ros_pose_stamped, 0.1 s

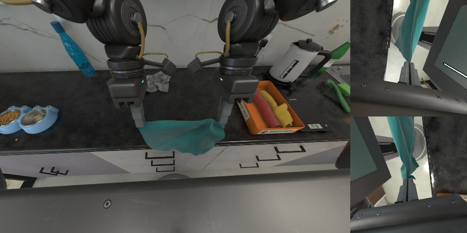R 286 -141 255, -38 0 -93, 93 -1 -38, 2. L 288 80 255, -38 0 -93, -93 0 38, 3. Base. Head -3 56. Camera 121 -4 521, 56 -3 -83, -5 -100 0
right_pose: {position: {x: 0.2864, y: -0.1408, z: 0.2550}, orientation: {x: -0.698, y: -0.690, z: 0.136, w: 0.134}}
right_gripper: {position: 0.0018}
left_pose: {position: {x: 0.2878, y: 0.0801, z: 0.2551}, orientation: {x: 0.694, y: -0.694, z: -0.137, w: 0.134}}
left_gripper: {position: 0.0028}
base: {forward: 0.0000, left: 0.0000, turn_left: 0.000}
head: {pan: -0.054, tilt: 0.979}

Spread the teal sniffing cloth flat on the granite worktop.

right_pose: {position: {x: 0.2864, y: -0.1413, z: 0.2343}, orientation: {x: -0.698, y: -0.690, z: 0.137, w: 0.135}}
right_gripper: {position: 0.0000}
left_pose: {position: {x: 0.2878, y: 0.0801, z: 0.2344}, orientation: {x: 0.694, y: -0.694, z: -0.138, w: 0.134}}
left_gripper: {position: 0.0056}
